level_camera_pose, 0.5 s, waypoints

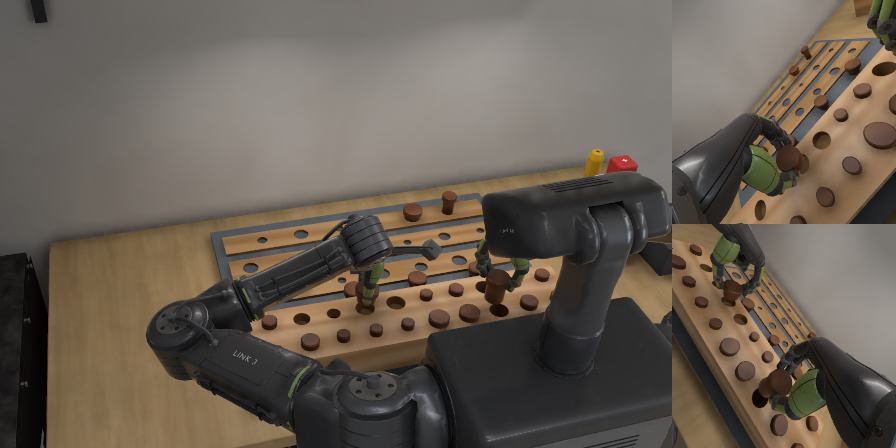R 308 881 993, -2 100 3, -66 -4 75, 35, tips 15 21 124, 24 71 125, 6 71 125, -10 42 56, -22 42 51. L 81 904 985, -1 100 3, -3 3 -100, 35, tips 15 -20 124, 24 -70 125, 6 -70 125, -10 -42 56, -22 -42 51. Base. Camera 1035, 2 61 79, 100 -3 0
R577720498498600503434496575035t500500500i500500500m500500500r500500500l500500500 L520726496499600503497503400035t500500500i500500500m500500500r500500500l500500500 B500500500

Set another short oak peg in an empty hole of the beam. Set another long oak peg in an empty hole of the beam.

R580721497498600502434497575020t501516497i499491498m500492498l501500501 L520726496499600503497503400020t501483497i499509498m500508497l501501501
